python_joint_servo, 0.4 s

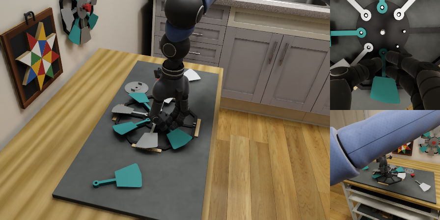R joints -18 111 5 126 -68 8 -54, 508 -558 45, -1 0 -100, -99 -10 1, 3, tips 0 -15 177, 15 10 178, -15 11 178. Torso joints 578. Base. Camera 804 35 609, -34 -72 -61, -92 38 7
arm.servo_j([-0.308, 1.932, 0.084, 2.201, -1.182, 0.135, -0.947])
arm.gripper.move(0.003)
arm.move_thumb(0.000, -0.015, 0.177)
arm.move_index(0.015, 0.010, 0.178)
arm.move_middle(-0.015, 0.011, 0.178)
torso.move(0.578)
base.move(0.000, 0.000, 0.000)

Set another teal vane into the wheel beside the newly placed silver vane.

arm.servo_j([-0.311, 1.932, 0.085, 2.200, -1.181, 0.134, -0.947])
arm.gripper.move(0.018)
arm.move_thumb(0.000, -0.023, 0.177)
arm.move_index(0.015, 0.020, 0.178)
arm.move_middle(-0.015, 0.020, 0.178)
